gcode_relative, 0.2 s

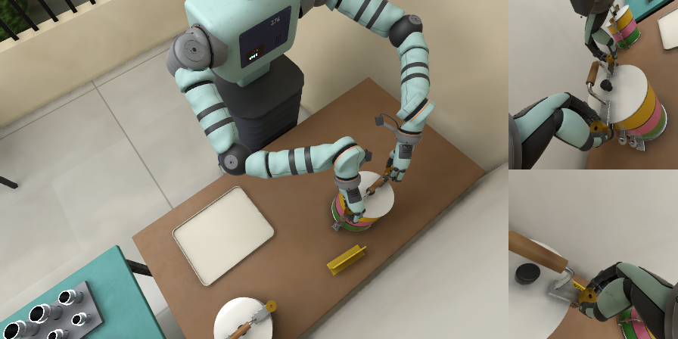R 607 -102 206, 0 0 -100, 94 -34 0, 19, tips 12 24 104, 18 56 105, 3 55 104. L 595 79 207, 0 0 -100, -74 67 0, 18, tips 15 -24 104, 18 -54 105, 3 -55 105. Base. Camera 661 -436 1020, -37 22 -90, 61 79 -6

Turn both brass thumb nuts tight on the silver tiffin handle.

T1 G91 G1 X0.3 Y-0.4 Z-0.1 A-0.4 B-0.1 C-6.4 S3.8
T1 M100 (thumb) 1.0 1.6 -0.1
T2 G91 G1 X-0.2 Y0.8 Z-0.1 A0.1 B-0.5 C-6.4 S3.5
T2 M100 (thumb) -1.6 0.6 0.7
